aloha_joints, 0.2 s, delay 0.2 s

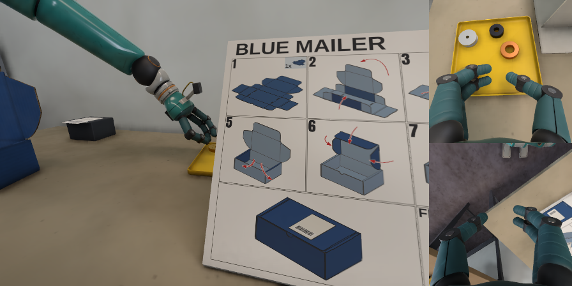R joints 74 104 -41 129 111 -81 -42, 368 -305 942, 0 13 -99, -1 99 13, 44, tips 0 -31 145, 12 30 147, -12 30 146. L joints 29 108 -36 102 154 -35 1, 471 405 844, 40 -54 -74, -86 -51 -10, 23, tips 0 17 135, 12 -23 139, -12 -23 140. Torso joints 408. Base. Head 46 18. Camera 164 67 981, 66 68 -31, 72 -70 0
[0.506, 1.891, -0.625, 1.787, 2.694, -0.608, 0.023, 0.18, 0.000, 0.017, 0.135, 0.012, -0.023, 0.139, -0.012, -0.023, 0.140, 1.287, 1.823, -0.723, 2.259, 1.931, -1.420, -0.733, 0.35, 0.000, -0.031, 0.145, 0.012, 0.030, 0.147, -0.012, 0.030, 0.146, 0.408, 0.000, 0.000, 0.000, 0.799, 0.313]

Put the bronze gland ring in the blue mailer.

[0.811, 1.746, -0.578, 1.817, 2.006, -0.957, 0.621, 0.39, 0.000, 0.031, 0.139, 0.012, -0.032, 0.139, -0.012, -0.032, 0.140, 1.286, 1.823, -0.723, 2.259, 1.931, -1.418, -0.734, 0.35, 0.000, -0.031, 0.145, 0.012, 0.030, 0.147, -0.012, 0.029, 0.147, 0.408, 0.000, 0.000, 0.000, 0.798, 0.313]
